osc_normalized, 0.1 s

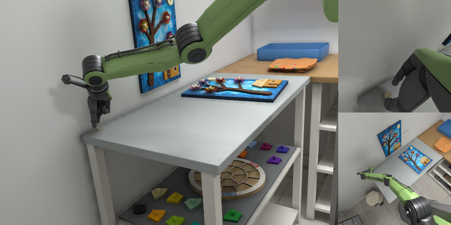R 432 -656 34, 17 -12 -98, -56 -83 0, 16, tips 15 25 124, 15 68 125, 6 43 74, -10 40 66. Base. Camera 724 342 379, -47 -82 -32, -85 52 -10

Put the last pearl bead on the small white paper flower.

[-0.001, -0.002, -0.031, 0.000, 0.002, 0.026, 0.68, 0.000, 0.000, 0.000, 0.000, 0.000, 0.000, 0.000, 0.000, 0.000, 0.000, 0.000, 0.000, 0.000, 0.000, 0.000]
